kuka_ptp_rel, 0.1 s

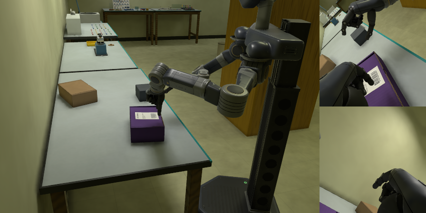R joints 24 49 -98 112 139 76 -97, 508 37 190, 80 16 -57, 56 11 82, 47, tips 15 4 124, 15 89 125, 7 43 74, -10 40 66, -21 39 59. L joints 64 84 -83 86 114 -74 -56, 481 244 152, 1 0 -100, -25 97 -1, 33, tips 15 -14 124, 15 -80 125, 6 -43 74, -10 -40 66, -21 -39 60. Torso joints 533. Base. Camera 338 1362 677, 11 -90 -41, -99 -13 2

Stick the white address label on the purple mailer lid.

R: GRIP(46.5)
L: PTP_REL {A1 0.92, A2 0.21, A3 0.74, A4 -0.38, A5 0.44, A6 -1.31, A7 -0.77}
L: GRIP(46.9)
